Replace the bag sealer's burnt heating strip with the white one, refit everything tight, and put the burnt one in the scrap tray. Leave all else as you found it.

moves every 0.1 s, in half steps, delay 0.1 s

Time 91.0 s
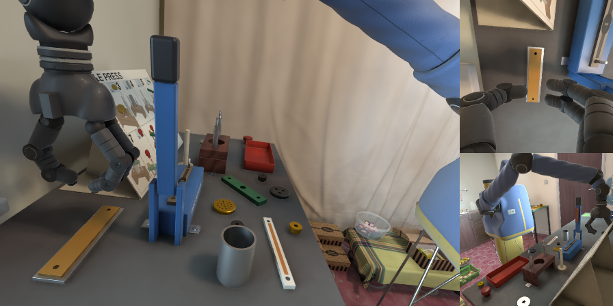C521 R451553338502600501600498496029t500473658i515525660m485525660e534438406

R545492589t500502499i500497499m500497499e526480588
R556498590499500498500t500502501i500498501m500498501e532482593
R565498586t500501500i500499500m500499500e534486594
R575496577t500504499i500497499m500497499e538488593
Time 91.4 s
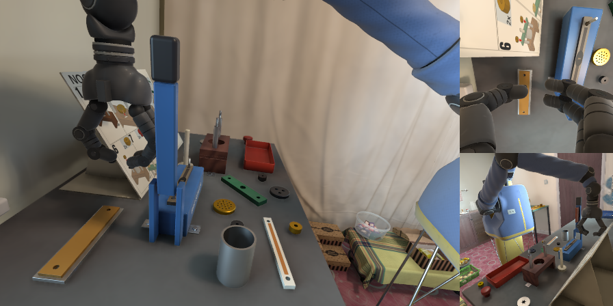C521 R461552356503600500600497496025t500475658i515523660m485523660e542433427

R579498567499500496500t500501500i500499500m500499500e538490587
R581502559t500503499i500497499m500497499
R572508551t500499501i500501501m500501501
R555526535
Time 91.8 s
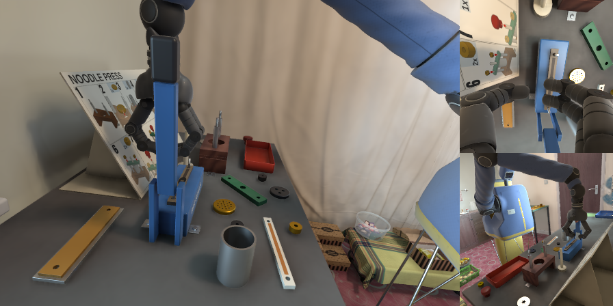C521 R477552371504600499600496496021t500477658i515521659m485521659e551430445

R534542520
R517550508
R505548503
R501538498
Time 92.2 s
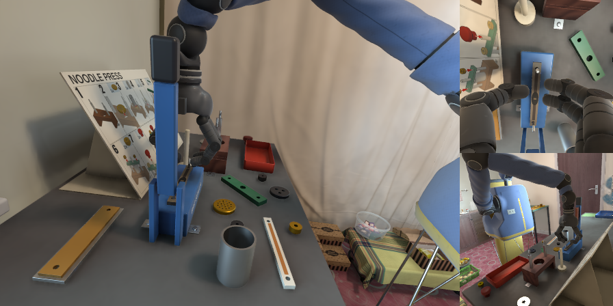C521 R484561375504600499600496496023t500476658i515522660m485522660e550436450

R501524498
R501510498
hold
hold
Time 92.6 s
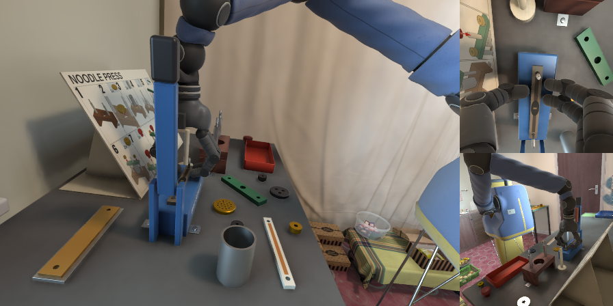C521 R484567375505600499600495496023t500476658i515522660m485522660e549438450

Rt500505500i500495500m500495500
hold
Rt500505500i500495500m500495500
Rt500503500i500495500m500495500
Rt500503500i500495500m500495500
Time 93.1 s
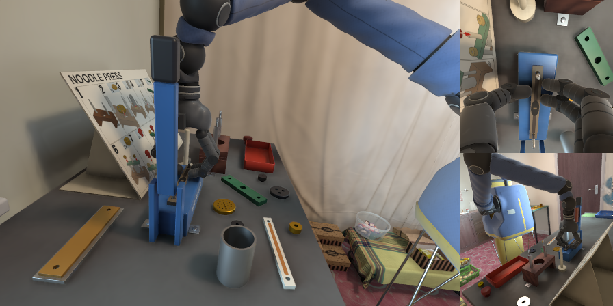C521 R484566375505600499600495496014t500481658i515518660m485518660e549438450

Rt500503500i500495500m500495500
Rt500500499i500499499m500499499
Rt500503498i500497498m500497498
Rt500505496i500495497m500495497
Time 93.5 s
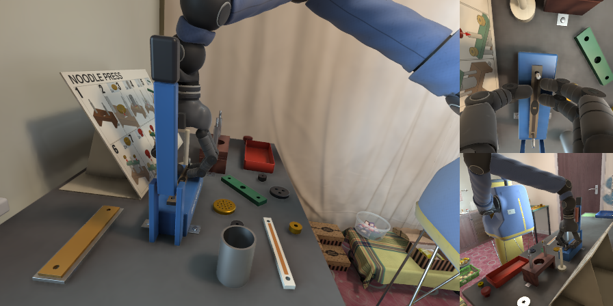C521 R484566375505600499600495496011t500482659i515515660m485515660e549438450

Rt500506496i500495497m500495497
Rt500508496i500493497m500493497
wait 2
R501496498
R501492498e500494494
R501486498
R501482498
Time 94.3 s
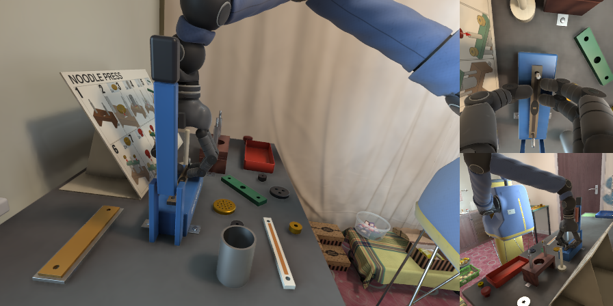C521 R484565375505600499600495496010t500482659i515515660m485515661e549437449

R500478500
R499476498
R501474498
R501472498
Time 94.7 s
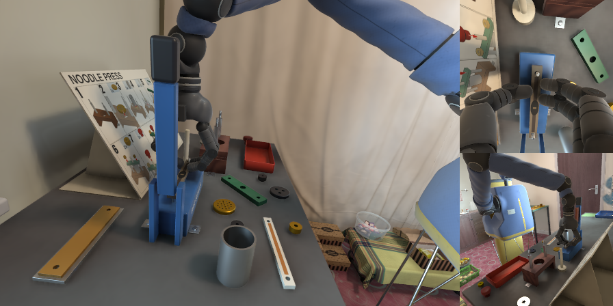C521 R484561375504600499600496496010t500482659i515515661m485515661e551435449

R501472498
R501474498
R499476498
R502476501
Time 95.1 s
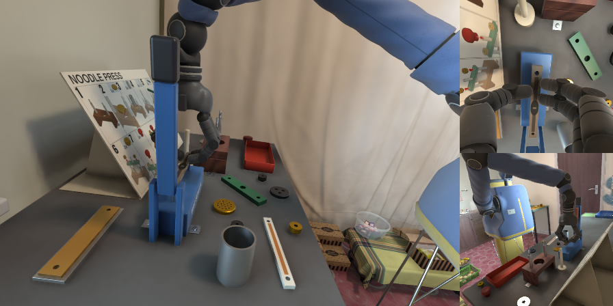C521 R484557375504600499600496496010t500482659i515515661m485515661e552432449

R515482510502500499500
R531492523
R553498541502502499500e531494545
R572498557502502499500e546492562
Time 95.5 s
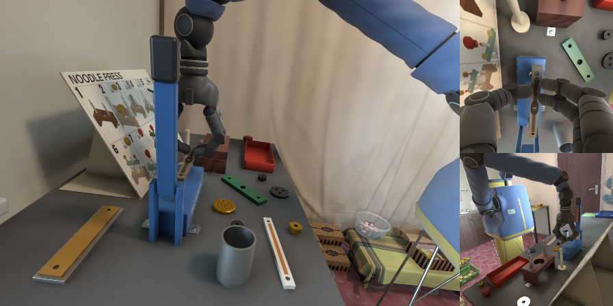C521 R490554380505600501600495495010t500482659i515515661m485515661e557430455

R583496566e557492569
R586496570504500499500
R586496570504502499500
R583496568504502499500
